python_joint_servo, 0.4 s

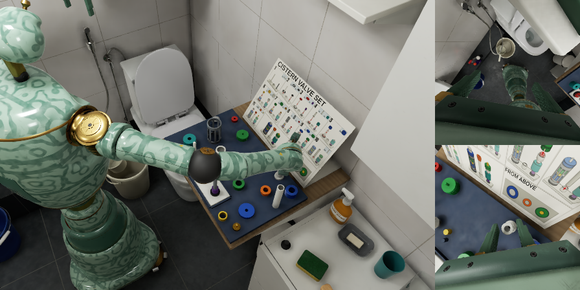R joints 109 83 -134 55 -60 62 -83, 409 -684 92, 44 16 -88, 34 -94 0, 37. L joints 135 38 -113 84 162 -121 83, 478 246 392, 0 0 -100, 0 -100 0, 110. Torso joints 420. Base. Camera -319 -826 1115, 53 30 -79, 50 -87 1
right.servo_j([1.907, 1.455, -2.342, 0.968, -1.050, 1.084, -1.446])
right.gripper.move(0.037)
left.servo_j([2.355, 0.668, -1.967, 1.461, 2.832, -2.116, 1.446])
left.gripper.move(0.110)
torso.move(0.420)
base.move(0.000, 0.000, 0.000)

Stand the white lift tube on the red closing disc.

right.servo_j([1.904, 1.453, -2.341, 0.960, -1.046, 1.094, -1.464])
right.gripper.move(0.021)
base.move(0.000, 0.000, 0.001)
